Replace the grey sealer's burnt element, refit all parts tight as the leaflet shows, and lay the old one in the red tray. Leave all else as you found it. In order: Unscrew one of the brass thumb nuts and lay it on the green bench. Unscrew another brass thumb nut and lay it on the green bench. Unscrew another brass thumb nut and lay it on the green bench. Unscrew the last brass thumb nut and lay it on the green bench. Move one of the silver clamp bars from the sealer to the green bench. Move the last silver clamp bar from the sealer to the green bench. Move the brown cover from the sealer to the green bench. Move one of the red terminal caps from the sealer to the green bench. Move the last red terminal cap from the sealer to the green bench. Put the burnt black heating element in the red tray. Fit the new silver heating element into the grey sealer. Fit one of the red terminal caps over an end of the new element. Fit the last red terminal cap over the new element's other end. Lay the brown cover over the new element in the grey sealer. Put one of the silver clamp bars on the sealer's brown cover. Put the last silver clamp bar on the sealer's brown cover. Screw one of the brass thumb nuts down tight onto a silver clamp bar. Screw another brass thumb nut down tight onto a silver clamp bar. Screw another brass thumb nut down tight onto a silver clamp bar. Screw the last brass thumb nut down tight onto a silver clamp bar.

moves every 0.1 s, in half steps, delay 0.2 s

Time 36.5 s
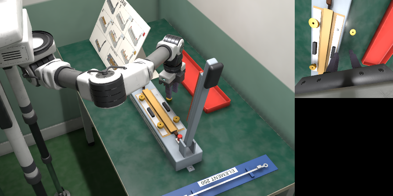C543 R518739504500600500568500573033e468662432

R511500420500612500500
R510504424500608500500
R508508433500600500500
R505514457501578502500
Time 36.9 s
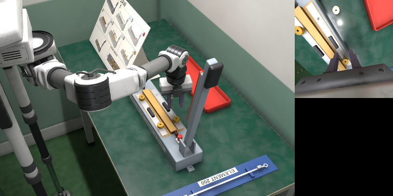C543 R519739487500600500600500504033e459659425

R501518481500552500500
R501514496500524500500
R500506500500508500500
R500500500
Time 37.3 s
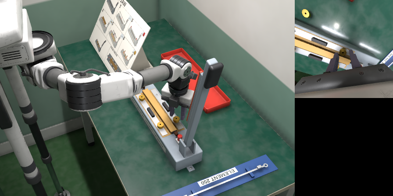C543 R521741478500600500586500450033e455656423

hold
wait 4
R496504501500502500500
R494508502
R494512502500502500500
